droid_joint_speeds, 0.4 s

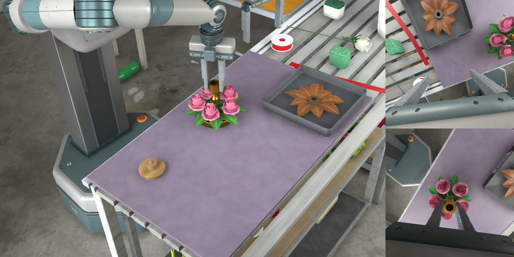R joints 111 2 -112 94 -69 68 142, 539 94 138, 0 0 -100, 84 54 0, 35. L joints 96 68 -85 121 97 -98 45, 486 379 180, -1 0 -100, -14 -99 0, 128. Torso joints 546. Base. Camera 1451 -761 1086, -57 47 -67, 68 73 -7

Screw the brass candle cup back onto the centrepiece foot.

[0.03, -0.01, -0.04, 0.01, 0.03, -0.04, 0.33, 1.00, 0.00, 0.00, 0.00, 0.00, 0.00, 0.00, 0.00, 0.00, 0.000, 0.000, 0.000, 0.000]
